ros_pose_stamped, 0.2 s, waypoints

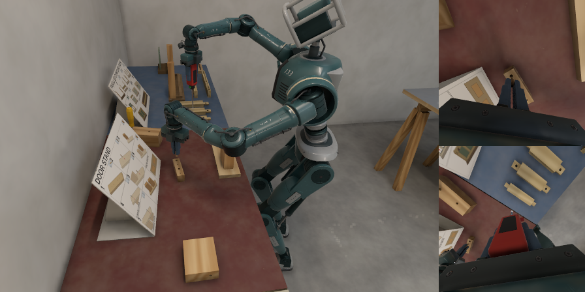R 552 -156 299, 0 -1 -100, -49 -87 1, 42. L 566 187 87, 0 0 -100, -93 36 0, 6. Base. Camera 304 1154 822, 6 -81 -58, -99 -10 3
right_pose: {position: {x: 0.5524, y: -0.1563, z: 0.2989}, orientation: {x: 0.968, y: -0.253, z: 0.003, w: 0.005}}
right_gripper: {position: 0.0418}
left_pose: {position: {x: 0.5659, y: 0.1873, z: 0.0874}, orientation: {x: -0.566, y: 0.825, z: -0.002, w: 0.002}}
left_gripper: {position: 0.0060}
base: {forward: 0.0000, left: 0.0000, turn_left: 0.000}

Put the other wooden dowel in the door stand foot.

right_pose: {position: {x: 0.5519, y: -0.1562, z: 0.2997}, orientation: {x: 0.968, y: -0.251, z: 0.003, w: 0.001}}
right_gripper: {position: 0.0320}
left_pose: {position: {x: 0.5395, y: 0.1664, z: 0.1551}, orientation: {x: -0.669, y: 0.743, z: -0.003, w: 0.002}}
left_gripper: {position: 0.0004}
